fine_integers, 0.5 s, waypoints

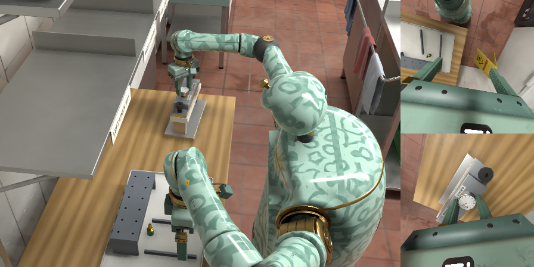R 438 -554 181, 0 0 -100, 73 68 0, 38. L 323 230 352, 0 1 -100, 0 100 1, 110. Base. Camera 233 870 1221, 7 -75 -66, -99 -11 2
43802,-55352,18125,12530,28756,-22,3802,32274,23023,35212,-28,31411,89,11000,0,0,0

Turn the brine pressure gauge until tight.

43737,-55279,17986,25335,18656,53,2830,32255,23016,35195,-29,31419,76,11000,-13,-13,0
